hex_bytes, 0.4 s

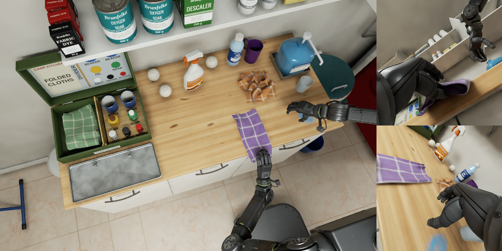R 503 1092 480, -7 100 5, -78 -8 62, 52, tips 13 7 105, 17 72 105, 3 72 105, -11 73 102, -23 74 92. L 357 1152 322, -12 4 99, 0 100 -4, 27, tips 13 -16 105, 18 -55 105, 4 -57 105, -10 -59 102, -23 -54 92. Base. Camera 2077, 1 93 37, 100 -1 0

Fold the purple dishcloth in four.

80080080080080080058280080080080080080080080080080080080080080080080182E7FD800800800DE77F97A480180084E80180084F80180085E8007FE850801800800800
